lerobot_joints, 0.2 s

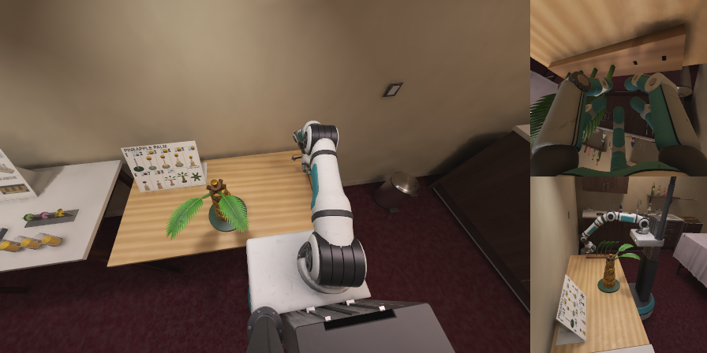R joints 11 77 60 -29 68 86, 603 -221 886, -42 -38 -82, 25 -92 30, 38, tips 0 -27 147, 26 -8 147, 15 21 147, -16 22 146, -26 -9 146. Torso joints 852. Base. Camera 14 176 1786, 55 -8 -83, -14 -99 0
{"j1.pos": 11.0, "j2.pos": 76.6, "j3.pos": 60.2, "j4.pos": -29.3, "j5.pos": 68.2, "j6.pos": 85.7, "grip.pos": 24, "thumb_x.pos": 0.0, "thumb_y.pos": -27.1, "thumb_z.pos": 146.6, "index_x.pos": 26.2, "index_y.pos": -8.4, "index_z.pos": 146.8, "middle_x.pos": 15.4, "middle_y.pos": 21.5, "middle_z.pos": 146.5, "ring_x.pos": -15.7, "ring_y.pos": 21.8, "ring_z.pos": 146.2, "little_x.pos": -25.5, "little_y.pos": -8.6, "little_z.pos": 146.4, "t1.pos": 851.9, "forward.pos": 0.0, "left.pos": 0.0, "turn_left.pos": 0.0}

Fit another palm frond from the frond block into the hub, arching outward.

{"j1.pos": 10.9, "j2.pos": 79.7, "j3.pos": 57.3, "j4.pos": -30.9, "j5.pos": 70.8, "j6.pos": 86.6, "grip.pos": 24, "thumb_x.pos": 0.0, "thumb_y.pos": -26.6, "thumb_z.pos": 146.8, "index_x.pos": 26.4, "index_y.pos": -8.1, "index_z.pos": 146.4, "middle_x.pos": 15.5, "middle_y.pos": 21.7, "middle_z.pos": 146.2, "ring_x.pos": -15.4, "ring_y.pos": 21.1, "ring_z.pos": 146.4, "little_x.pos": -25.7, "little_y.pos": -8.5, "little_z.pos": 146.7, "t1.pos": 851.8, "forward.pos": 0.0, "left.pos": 0.1, "turn_left.pos": 0.0}
